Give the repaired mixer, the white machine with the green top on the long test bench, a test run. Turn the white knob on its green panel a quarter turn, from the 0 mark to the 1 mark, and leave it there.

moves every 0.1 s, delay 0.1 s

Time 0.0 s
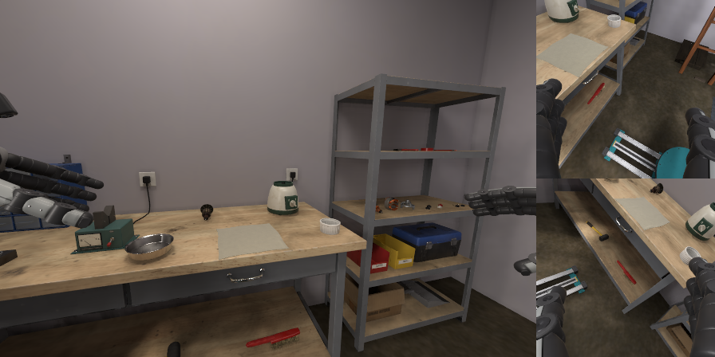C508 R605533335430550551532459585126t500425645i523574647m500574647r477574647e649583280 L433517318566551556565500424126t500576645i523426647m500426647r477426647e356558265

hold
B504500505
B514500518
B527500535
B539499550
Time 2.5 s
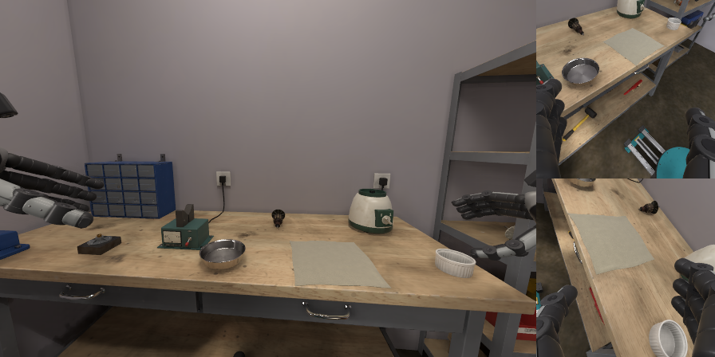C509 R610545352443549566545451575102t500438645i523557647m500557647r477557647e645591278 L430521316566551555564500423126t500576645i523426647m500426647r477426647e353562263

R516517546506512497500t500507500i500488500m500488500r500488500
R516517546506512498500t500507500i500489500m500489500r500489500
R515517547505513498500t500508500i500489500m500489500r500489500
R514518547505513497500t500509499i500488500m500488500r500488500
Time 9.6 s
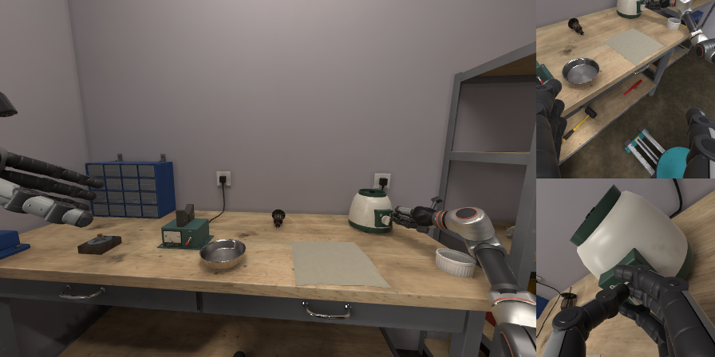C509 R635564440467521592576564512000t500496642i523497643m500508647r477498643e622587318 L436517317566551555564500423126t500576645i523426647m500426647r477426647e360558265

Rt500501499i500502501m500494498r500502501
Rt500494502i500506503m500498500r500506503
R500500500t500494502 L500501500
hold
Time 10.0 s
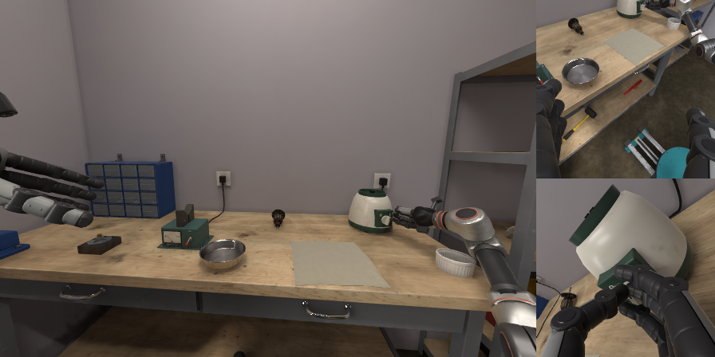C509 R628568440467521592575564512000t500494642i523499644m500507647r477499644e616590318 L430521316566551555564500423126t500576645i523426647m500426647r477426647e354562264

Rt500501500i500501500m500497499r500501500
Rt500508496i500496498m500494497r500496498
Rt500512494i500494497m500492496r500494497
hold
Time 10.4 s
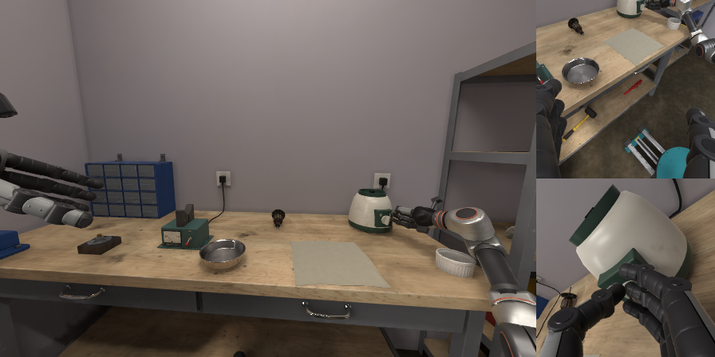C509 R628567440467521592575564512000t500491642i523502646m500506647r477502645e616590318 L430521316566551555564500423126t500576645i523426647m500426647r477426647e353562263

Rt500503499i500500499m500496498r500501500
Rt500495502i500505502m500499500r500505502
hold
hold
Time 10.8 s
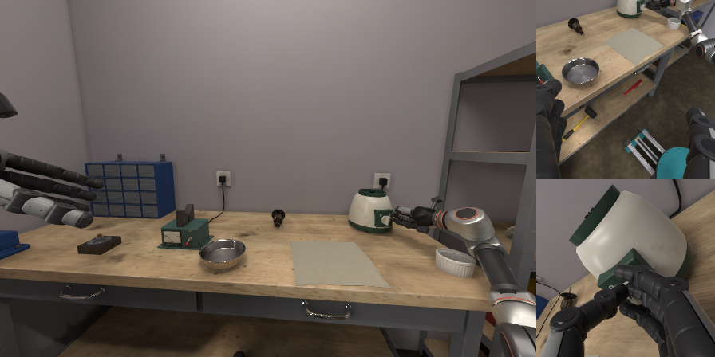C509 R628568440467521592575564512000t500493642i523499644m500507647r477500644e616590318 L430521316566551555564500423126t500576645i523426647m500426647r477426647e353562263

Rt500501499i500501500m500497498r500500501
Rt500508496i500496498m500494497r500496498
Rt500512494i500494497m500492496r500494497
Rt500508497i500496499m500494498r500497498
